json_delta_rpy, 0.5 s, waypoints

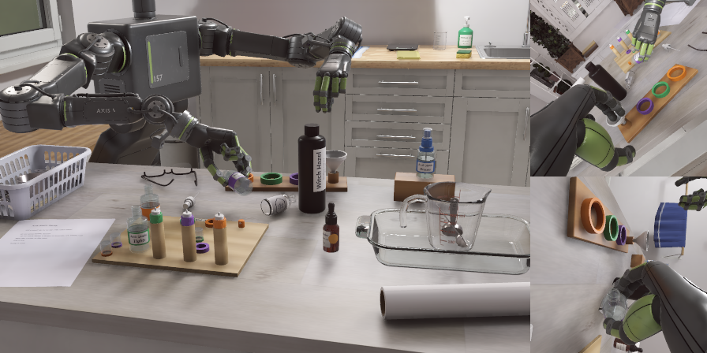R 541 -274 68, 67 -20 -72, 30 95 1, 32, tips 16 23 124, 24 69 125, 6 69 125, -10 40 60, -21 39 54. L 578 58 166, 5 -20 -98, -23 95 -21, 46, tips 15 -16 124, 24 -77 125, 6 -77 125, -10 -41 66, -21 -39 60. Base. Camera 1357 -1278 512, -56 76 -32, 81 58 -3

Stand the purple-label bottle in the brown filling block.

{"right": {"position": {"x": 2.8, "y": 9.3, "z": 7.5}, "rotation": {"roll": 4.0, "pitch": 2.5, "yaw": -4.2}, "grip": 0.18, "thumb": {"thumb_x": 1.6, "thumb_y": 22.2, "thumb_z": -6.3}, "index": {"index_x": -1.3, "index_y": -11.2, "index_z": -2.7}, "middle": {"middle_x": -0.3, "middle_y": -12.3, "middle_z": -4.1}, "ring": {"ring_x": 0.1, "ring_y": 1.9, "ring_z": -3.6}, "little": {"little_x": 0.4, "little_y": 1.3, "little_z": -2.8}}, "left": {"thumb": {"thumb_x": -0.1, "thumb_y": -0.6, "thumb_z": 0.2}, "index": {"index_x": 0.0, "index_y": -0.1, "index_z": 0.0}, "middle": {"middle_x": 0.8, "middle_y": -0.4, "middle_z": 0.1}, "ring": {"ring_x": -0.1, "ring_y": -0.3, "ring_z": 0.1}, "little": {"little_x": 0.4, "little_y": 0.8, "little_z": 0.0}}, "base": {"forward": 0.0, "left": -0.2, "turn_left": 0.0}}
